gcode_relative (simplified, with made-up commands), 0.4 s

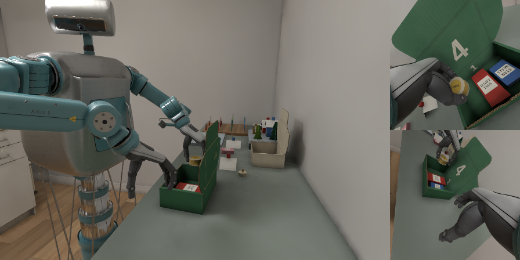R 430 -244 138, 0 0 -100, 63 77 0, 84, tips 15 -3 124, 21 97 125, 4 96 125. L 459 52 114, 0 0 -100, -100 -1 0, 42, tips 15 -16 124, 21 -72 126, 4 -72 125. Base. Camera 694 -694 412, -30 93 -23, 95 31 1

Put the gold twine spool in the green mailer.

T1 G91 G1 X0.0 Y0.0 Z0.0 A0.0 B0.0 C0.0 S84.4
T2 G91 G1 X-0.7 Y-0.4 Z-67.1 A0.1 B0.2 C0.6 S26.5
T2 M100 (thumb) -0.3 -1.9 -0.1
T2 M100 (index) 0.3 1.1 -0.1
